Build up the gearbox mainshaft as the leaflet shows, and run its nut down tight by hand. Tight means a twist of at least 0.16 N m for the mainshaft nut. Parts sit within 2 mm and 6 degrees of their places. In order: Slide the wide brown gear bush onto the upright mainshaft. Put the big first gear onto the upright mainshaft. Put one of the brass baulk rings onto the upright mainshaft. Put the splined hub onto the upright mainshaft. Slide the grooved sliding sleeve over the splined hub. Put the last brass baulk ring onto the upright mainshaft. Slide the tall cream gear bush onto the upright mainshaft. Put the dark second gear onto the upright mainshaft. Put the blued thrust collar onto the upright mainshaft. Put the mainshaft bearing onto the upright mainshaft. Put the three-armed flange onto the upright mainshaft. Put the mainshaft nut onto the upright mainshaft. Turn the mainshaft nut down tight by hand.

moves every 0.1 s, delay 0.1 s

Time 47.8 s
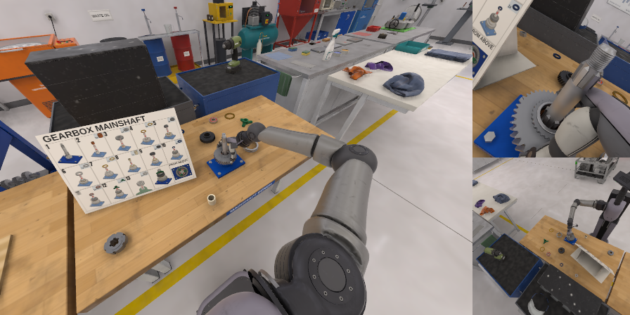C548 R490624368468592477443500582081t513492603i517600597m503600599r490597598e574570312 E465548

hold
hold
hold
hold
R500493497t501559489m501480503r503486504
R500494496
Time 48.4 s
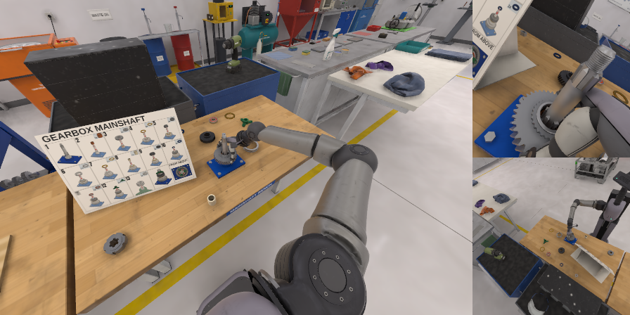C548 R490624368468592477443501582081t513492603i517600597m503600599r489597598e574570311 E465548

R500495496
R500498496
R500500497
R500502497
R500503497
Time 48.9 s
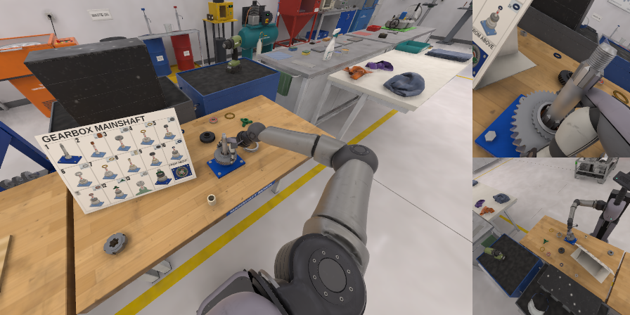C548 R490624367468592477443501582081t512492603i517600597m503601599r489598598e575570311 E465548

R500505497
R500507497
R500509497
R500509497
R500508497
